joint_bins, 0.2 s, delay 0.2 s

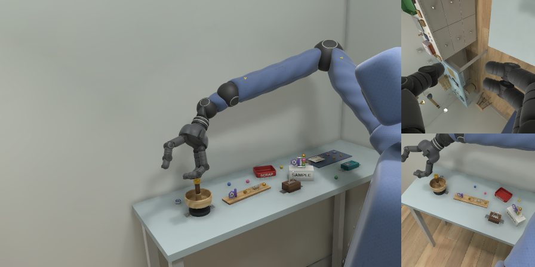R joints 129 33 -120 110 -9 39 -52, 676 125 1060, -17 78 -60, -37 -62 -69, 66, tips 0 -53 177, 15 35 164, -15 35 164. Torso joints 458. Camera -82 794 1505, 66 -68 -30, -73 -67 -8

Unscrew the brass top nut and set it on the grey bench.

129 125 134 125 105 133 184 73 128 134 123 128 127 128 128 127 128 128
